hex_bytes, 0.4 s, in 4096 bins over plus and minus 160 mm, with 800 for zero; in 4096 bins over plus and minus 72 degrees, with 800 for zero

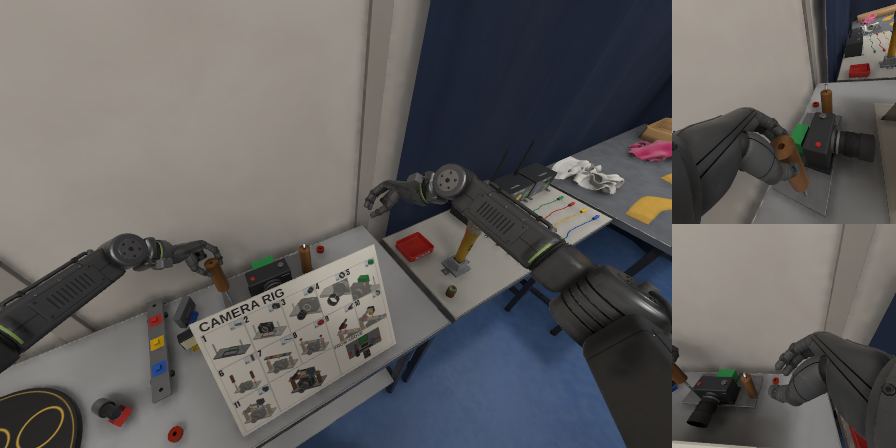R 88 436 500, -66 73 -17, -24 1 97, 20, tips 12 23 105, 20 55 105, 5 56 105, -9 33 56, -19 34 49. L -314 566 421, 40 91 -7, -28 5 -96, 24, tips 12 -21 104, 19 -57 105, 4 -60 105, -9 -36 47, -18 -35 43. Base. Camera 1556, 0 70 72, 100 0 0

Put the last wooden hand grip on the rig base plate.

800800800800800800BFF80080080080080080080080080080080080080080080070F82AA31800800800E11800800800800800800800800800800800800800800800800800800
